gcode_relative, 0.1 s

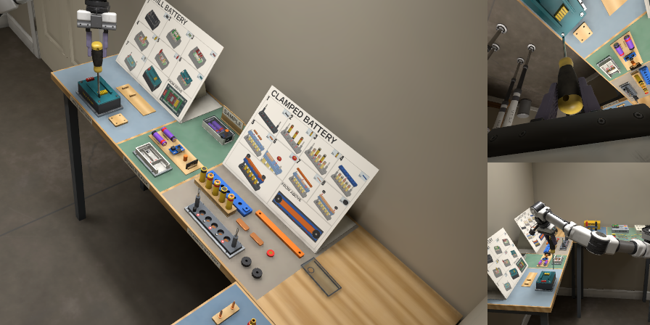R 783 -43 238, -23 -36 -91, 84 -54 0, 32. Base. Camera 144 -1223 1111, 56 46 -69, 74 -65 17

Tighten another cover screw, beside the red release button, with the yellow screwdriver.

G91 G1 X5.1 Y9.3 Z3.1 A-0.1 B0.0 C3.1 S0.2
